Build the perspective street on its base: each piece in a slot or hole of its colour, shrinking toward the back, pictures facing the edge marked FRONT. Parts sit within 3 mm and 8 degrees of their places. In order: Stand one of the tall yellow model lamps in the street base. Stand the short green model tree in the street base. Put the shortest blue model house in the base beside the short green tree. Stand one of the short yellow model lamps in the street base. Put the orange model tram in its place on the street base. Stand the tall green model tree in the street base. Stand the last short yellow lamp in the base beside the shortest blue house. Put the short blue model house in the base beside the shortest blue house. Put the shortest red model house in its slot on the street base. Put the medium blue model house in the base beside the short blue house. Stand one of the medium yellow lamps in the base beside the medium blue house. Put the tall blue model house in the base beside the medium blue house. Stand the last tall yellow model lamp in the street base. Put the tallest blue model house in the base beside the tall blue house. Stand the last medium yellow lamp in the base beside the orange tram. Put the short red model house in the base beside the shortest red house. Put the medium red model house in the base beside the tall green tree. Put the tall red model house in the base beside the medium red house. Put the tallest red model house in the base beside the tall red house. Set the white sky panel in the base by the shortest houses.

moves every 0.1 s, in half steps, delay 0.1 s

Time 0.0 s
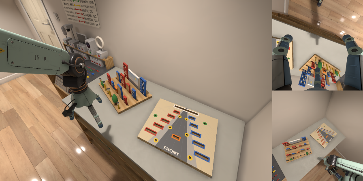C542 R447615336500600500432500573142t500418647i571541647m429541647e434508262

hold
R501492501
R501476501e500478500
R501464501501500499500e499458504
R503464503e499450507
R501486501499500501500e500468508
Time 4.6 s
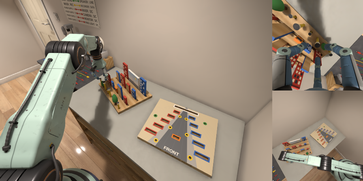C542 R435636435500600500426500567048t500462647i525514647m475514647e439554351

R500502500i499500500m501500500
Rt500504499i490495497m510495497
Rt500504500i498499500m502499500
Rt500507498i492495497m508495497
Rt500503500i503501501m497501501
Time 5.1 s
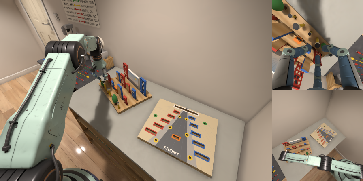C542 R435637435500600500426500567031t500474646i519511646m481511646e439553351

Rt500500501i503502501m497502501
hold
R500504500
R501522502
R501540502
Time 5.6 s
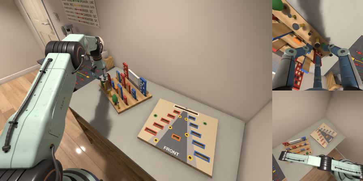C542 R435637435500600500426500567033t500475647i521512646m479512646e439554351

R500548500
R500546500
R500534500
R500518500
R500506500
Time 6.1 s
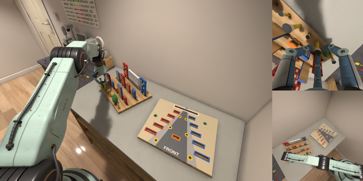C542 R435649435500600500426500567033t500475647i521512646m479512646e439559352

hold
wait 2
Rt500512500i490494500m510494500
hold
Ri493496500m507496500
Rt500504498i495497498m505497498
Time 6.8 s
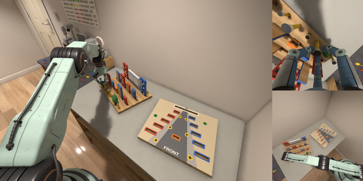C542 R435649435500600500426500567018t500484647i515509647m485509647e439560352

Rt500508495i490494493m511494493
Rt500512493i484491490m516490490
R500490500
R500474500m515491491
R505444496
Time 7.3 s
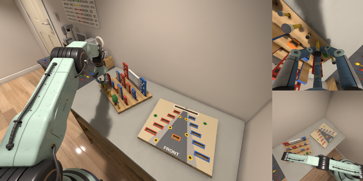C542 R435649435500600500426500567014t500486646i513507646m487508646e439559352

R511412488
R525396474
R546398455
R563414438
R576434425
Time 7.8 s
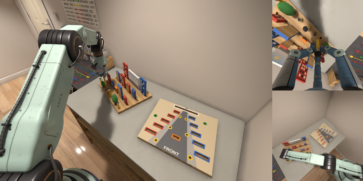C542 R439629431500600501426499567014t500486646i513507646m487508646e443540345

R582450417497502500500
R586464412
R589476412
R590486411500502500500
R590492411
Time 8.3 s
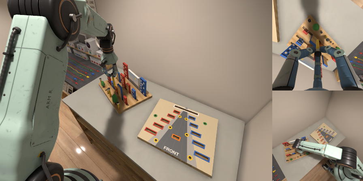C542 R464613407500600501426500568014t500486646i513507646m487508646e453517327

R592496410
R592502410497502500500
R589506412
R590508411
R590510408
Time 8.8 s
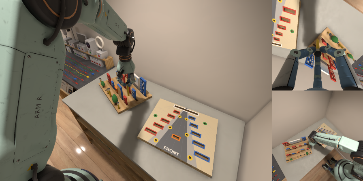C542 R489613382499600501427499569014t500486646i513507646m487508646e462507311

R590512411
R590514411499502498500
R589516412
R590518411
R590518411
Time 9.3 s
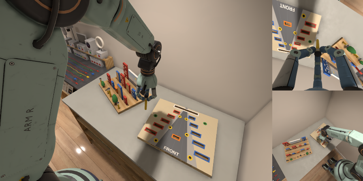C542 R513616357499600501428499569014t500486646i513507646m487508646e471503301

R590520411499502498500
R587522414
R587526414
R588528415
R590534414499502498500
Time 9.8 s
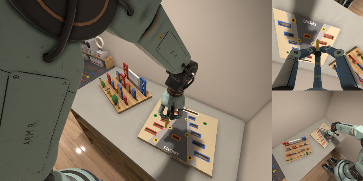C542 R538622333500600501429499570014t500486646i513507646m487508646e482505294

R585542418
R577552424
R558552445
R532544469
R511532488
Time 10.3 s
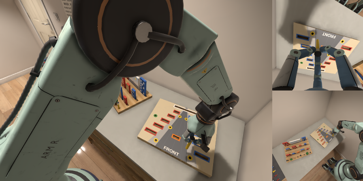C542 R559634312500600501429499571014t500486646i513507646m487508646e498514289

R503516497
R500506500
R500502500
hold
hold
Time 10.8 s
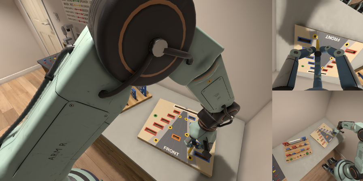C542 R561639310500600500429500571014t500486646i513507646m487508646e501517289

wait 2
R502502499
R503504497
R503504495
R505504493
R505506493501500502500
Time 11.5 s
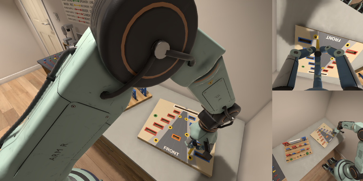C542 R561639310500600500429500571014t500486646i513507646m487508646e501517289

R503508495
R503508495
R504508492
R504508492
R503510495
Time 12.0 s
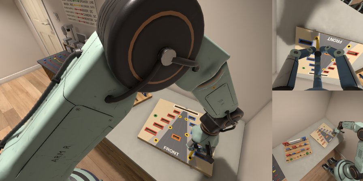C542 R563641308500600501429499571014t500486646i513507646m487508646e503518288

R503510495
R502510496
R500510497
R502508499
R500508500
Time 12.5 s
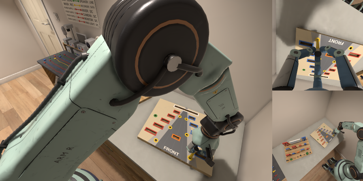C542 R563644307500600501429499571014t500486646i513507646m487508646e504520288

R500510500
R500510500
R500510500
R500510500
R500510500
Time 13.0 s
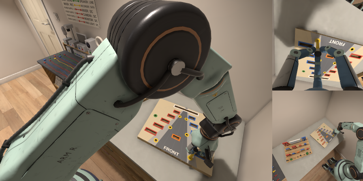C542 R563647306500600501429499571014t500486646i513507646m487508646e506521289

R500508500
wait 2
R500502500t500510496i487494493m514492492
Rt500504498i494497497m507496497
Rt500499500i501500500m499500500
Rt500497500i502501500m498501500
Rt500496500i504502500m496502500
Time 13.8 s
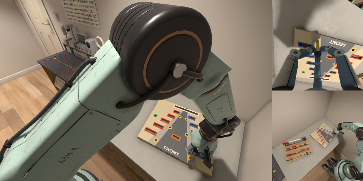C542 R563648307500600501429499571016t500484646i514508646m486508646e506522289

Rt500491500i507504500m493504500
hold
hold
hold
hold
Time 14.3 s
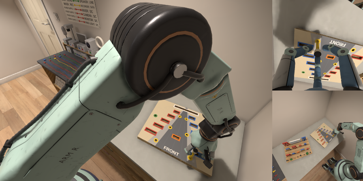C542 R563648307500600501429499571033t500475646i521512646m479512646e506522289

R500498500
R498486501
R497470503
R484448515
R467430535503500500500
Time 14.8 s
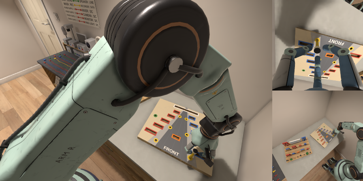C542 R563644307500600501429499571034t500475646i522512646m478512646e505520289

R444432558
R425446576
R417464585501498502500
R414476591503498500500
R411484590
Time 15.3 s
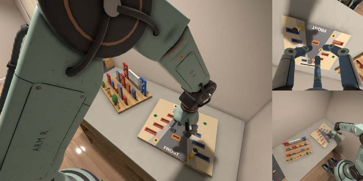C542 R545629326500600502429498570034t500475646i522512646m478512646e489509292

R410490592503500500500
R410496592504498502500
R411498593
R411500593
R412504592504500502500
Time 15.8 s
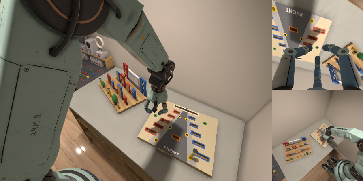C542 R522627349500600504428497569034t500475646i522512646m478512646e477506301

R411506593
R411508590503498500500
R411510590503498500500
R411510593504498502500
R411512593
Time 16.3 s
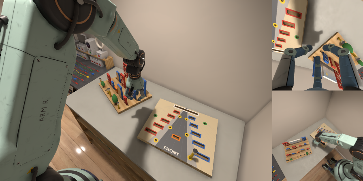C542 R497628374500600506428496569034t500475646i522512646m478512646e468509312

R412512592504500502500
R412512592506500501500
R411512590
R411514590503498500500
R411516593503498500500
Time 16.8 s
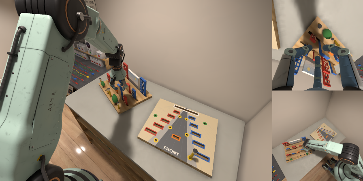C542 R470632402500600508427494568034t500475646i522512646m478512646e458518326

R411516593
R411518593504498502500
R412520592506498501500
R413522589
R416528587
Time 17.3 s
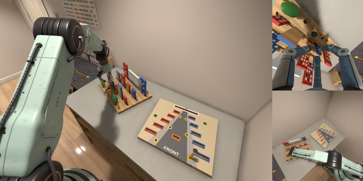C542 R447636426500600510426493567034t500475646i522512646m478512646e447535342

R422534582504500502500
R441534564
R466530538
R485522517503498500500
R495514507
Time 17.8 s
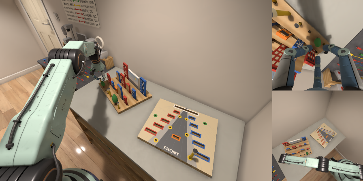C542 R429645444499599511426492567034t500475646i522512646m478512646e436561353

hold
R503502500
hold
hold
hold
R500524500t500497500i503502500m497502500
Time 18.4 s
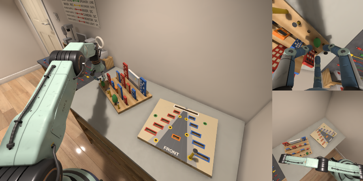C542 R429646445499599512426491566034t500475646i522512646m478512646e436563353

R503548500
R503558500
R500554500
R500538500
R500520500
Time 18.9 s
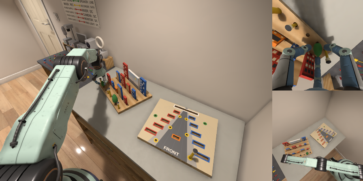C542 R429657445499599512426491566040t500472646i524514646m476514646e436570354

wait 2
R500500500
hold
Rt500505500i496498500m505497500
Rt500511500i491495500m510494500
Rt500511500i491495500m510494500
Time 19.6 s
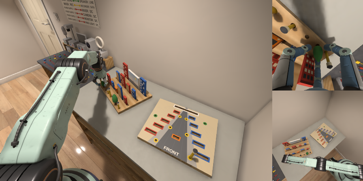C542 R429660445499599512426491566038t500473646i524514646m476514646e436571355

Rt500502499i497499499m503498499
Rt500504497i493496496m508496495
Rt500510495i487492493m514492492
R500496500t500512495i485491492m515492492
R500482500i485492493
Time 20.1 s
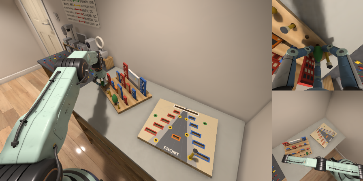C542 R429660445499599512426491566024t500480646i518510646m483510646e436571355

R502460499
R511424494502504499500m514492493
R525400487500506500500
R551394474500512500500
R575408459500516500500
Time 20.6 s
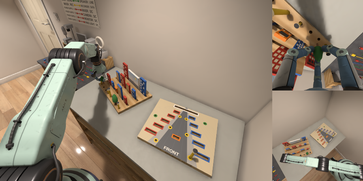C542 R432645443500599513427491568023t500481645i518510646m483510645e438558352

R593424450500520500500
R601444443498524501500
R607460441498526501500
R611470440499526498500
R613480439499526498500
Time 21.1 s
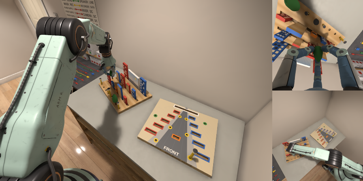C542 R454627431501599513441490580023t500481645i518510646m483509645e450533340

R614486441500526500500
R614492441500526500500
R614496438497526500500
R616500436497526500500
R616502439500526500500
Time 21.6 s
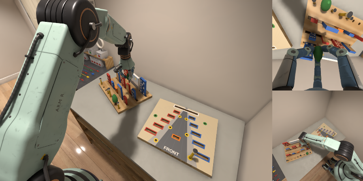C542 R486622414504599513462490592023t500481645i518510646m483509645e464523330

R616506439502526499500
R614508438499526498500
R613510439499526498500
R611512440500526500500
R616512439500526500500
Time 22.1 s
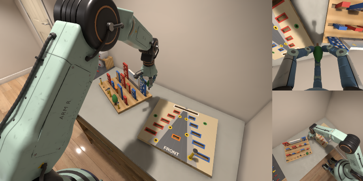C542 R521624395507599511488490599023t500481645i518510646m483509645e477522322

R614514441500526497500
R613518439500526497500
R613518439500526500500
R614520438500526500500
R616522439500526497500
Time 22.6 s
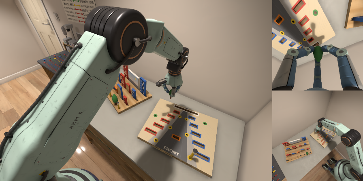C542 R552628378510599509513489599023t500481645i518510646m483509645e492528317

R613526442500526497500
R610530442500524497500
R611536440499524498500
R608544443500524500500
R599558448502524499500i486491492m513492493
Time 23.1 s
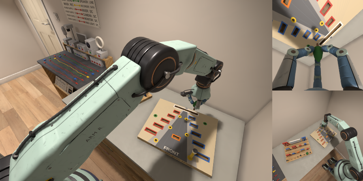C542 R584636362512599507536489593023t500481645i518510646m483509645e509543311

R583564456500520497500
R551556474500512497500
R525546490
R509526498
R500512500
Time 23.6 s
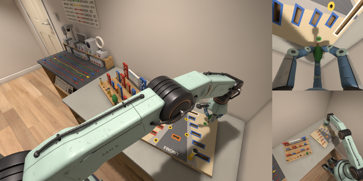C542 R602651352513599505550489586023t500481646i518510645m483509645e520567308

R498504501
hold
hold
R500500500
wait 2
R498500501
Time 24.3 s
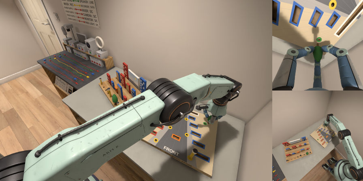C542 R602652352514599505549488586023t500481646i518510645m483509645e520567308

R495502504
R492504506
R491506505500500503500
R491506505
R494508505
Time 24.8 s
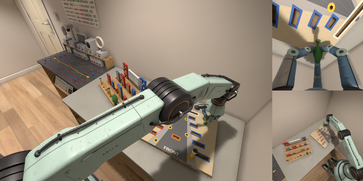C542 R601653353513599505549489586023t500481646i518510645m483509645e520567308

R495508504
R498510501
R500510500
R500510500
R500510500
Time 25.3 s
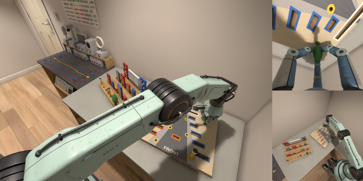C542 R600656353513599505549489586023t500481646i518510645m483509645e520568309

R500508500
R501506502
R501506502
R501506502
R501504502
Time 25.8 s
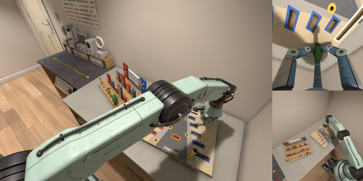C542 R600658354512599505549489586023t500481646i517510645m483509645e520570309

R501504502
R501504502
hold
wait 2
Rt500506497i492495496m507496497
Rt500501500i499499500m501500500
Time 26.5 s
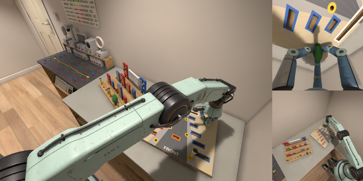C542 R600659354512599505549489586023t500481646i518510645m483509646e520572309

Rt500498500i502501500m498501500
Rt500496500i503502500m497502500
Rt500494500i505503500m495503500
Rt500494500i505503500m495503500
Ri503502501
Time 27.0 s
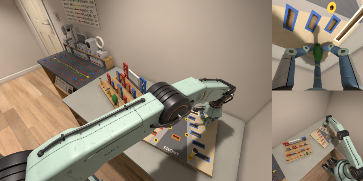C542 R600659354513599505549489586031t500476646i521512646m480511646e520572309

Rt500498501
Rm499501501
hold
R500492500
R500476500
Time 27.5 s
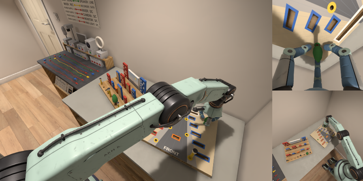C542 R600659354513599505549489586040t500472647i524514647m476514647e520572309

R491450505
R476418515500502500500
R455404527501504502500
R430412541501506502500
R411428555501508502500
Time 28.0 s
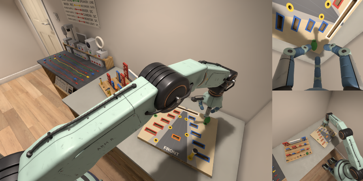C542 R593640358513599506551488585040t500472647i524514647m476514647e516556310

R400448558501510502500
R396462562503510500500
R393472564503510500500
R389480567501510502500
R389488567501510502500
